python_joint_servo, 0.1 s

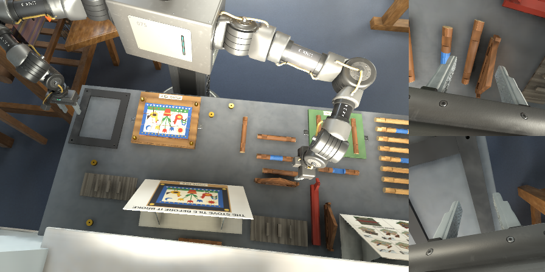R joints 98 66 -119 135 -66 -21 -34, 374 -376 91, 17 3 -98, 16 -99 0, 50. L joints 112 85 -120 101 -81 0 26, 360 606 122, 0 0 -100, 98 19 0, 63. Torso joints 692. Base. Camera 714 320 1179, -34 -9 -94, -29 96 1
right.servo_j([1.710, 1.147, -2.074, 2.365, -1.159, -0.373, -0.595])
right.gripper.move(0.050)
left.servo_j([1.950, 1.490, -2.100, 1.759, -1.413, 0.003, 0.449])
left.gripper.move(0.063)
torso.move(0.692)
base.move(0.000, 0.000, 0.000)

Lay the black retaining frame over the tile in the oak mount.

right.servo_j([1.674, 1.144, -2.078, 2.343, -1.131, -0.399, -0.621])
left.servo_j([1.950, 1.488, -2.099, 1.760, -1.414, 0.002, 0.452])
